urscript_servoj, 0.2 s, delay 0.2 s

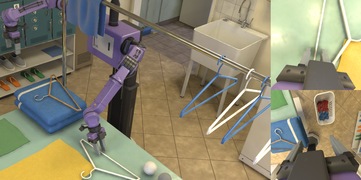R joints 137 1 1 57 28 -96 30, 625 -246 321, 0 0 -100, 0 -100 0, 94. L joints 109 35 16 66 -50 -63 131, 561 510 17, -4 40 -91, 99 11 0, 35. Torso joints 831. Camera 1505 1490 1335, -64 -54 -55, -70 71 11
servoj([2.3884, 0.0133, 0.0229, 0.9877, 0.4823, -1.6779, 0.5199]) # right
rq_move(0) # right
servoj([1.8979, 0.6034, 0.2851, 1.1589, -0.8762, -1.0912, 2.2946]) # left
rq_move(159) # left
set_torso([0.831])

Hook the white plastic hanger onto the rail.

servoj([1.9013, 0.6037, 0.2841, 1.1614, -0.8760, -1.0924, 2.2953]) # left
rq_move(254) # left
